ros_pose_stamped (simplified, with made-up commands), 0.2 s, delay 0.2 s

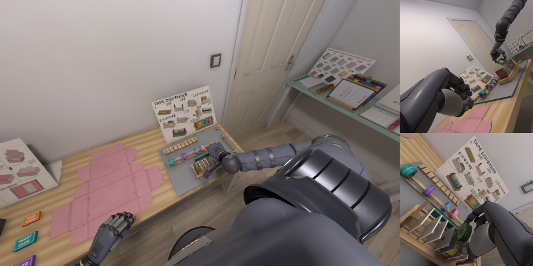R 397 -321 133, 22 -23 -95, 97 -6 24, 25, tips 14 18 124, 16 72 125, 6 44 63, -10 42 56, -22 42 51. L 340 131 132, 38 -69 -62, -30 54 -79, 5, tips 15 -37 125, 21 -57 125, 4 -57 126, -13 -58 122, -28 -59 109. Base. Head -34 49. Camera 114 -44 759, 55 -37 -75, -57 -83 0
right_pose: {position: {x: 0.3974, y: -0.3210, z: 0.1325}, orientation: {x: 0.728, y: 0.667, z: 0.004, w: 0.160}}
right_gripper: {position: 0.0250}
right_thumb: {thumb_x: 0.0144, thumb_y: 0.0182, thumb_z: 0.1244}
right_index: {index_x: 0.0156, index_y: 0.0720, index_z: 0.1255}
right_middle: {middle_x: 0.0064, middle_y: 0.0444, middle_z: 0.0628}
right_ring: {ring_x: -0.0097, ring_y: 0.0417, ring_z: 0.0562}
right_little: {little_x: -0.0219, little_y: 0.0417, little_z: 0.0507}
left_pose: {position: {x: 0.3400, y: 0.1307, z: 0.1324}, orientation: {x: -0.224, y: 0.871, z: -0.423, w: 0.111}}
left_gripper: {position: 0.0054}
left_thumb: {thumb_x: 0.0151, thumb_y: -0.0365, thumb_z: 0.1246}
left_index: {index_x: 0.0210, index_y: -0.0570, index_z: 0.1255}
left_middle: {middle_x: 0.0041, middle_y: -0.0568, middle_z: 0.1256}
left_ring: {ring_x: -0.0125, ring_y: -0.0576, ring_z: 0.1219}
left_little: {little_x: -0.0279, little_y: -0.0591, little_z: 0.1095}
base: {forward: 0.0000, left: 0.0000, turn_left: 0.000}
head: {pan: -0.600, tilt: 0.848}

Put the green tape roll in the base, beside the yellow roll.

right_pose: {position: {x: 0.3939, y: -0.3200, z: 0.1319}, orientation: {x: 0.728, y: 0.667, z: 0.003, w: 0.159}}
right_gripper: {position: 0.0104}
right_thumb: {thumb_x: 0.0155, thumb_y: 0.0305, thumb_z: 0.1225}
right_index: {index_x: 0.0161, index_y: 0.0608, index_z: 0.1232}
right_middle: {middle_x: 0.0064, middle_y: 0.0445, middle_z: 0.0628}
right_ring: {ring_x: -0.0107, ring_y: 0.0436, ring_z: 0.0553}
right_little: {little_x: -0.0216, little_y: 0.0418, little_z: 0.0505}
left_pose: {position: {x: 0.3398, y: 0.1309, z: 0.1324}, orientation: {x: -0.224, y: 0.871, z: -0.423, w: 0.111}}
left_gripper: {position: 0.0050}
left_thumb: {thumb_x: 0.0152, thumb_y: -0.0365, thumb_z: 0.1246}
left_index: {index_x: 0.0210, index_y: -0.0569, index_z: 0.1252}
left_middle: {middle_x: 0.0041, middle_y: -0.0560, middle_z: 0.1251}
left_ring: {ring_x: -0.0125, ring_y: -0.0583, ring_z: 0.1217}
left_little: {little_x: -0.0278, little_y: -0.0591, little_z: 0.1095}
base: {forward: 0.0000, left: -0.0001, turn_left: 0.000}
head: {pan: -0.599, tilt: 0.848}
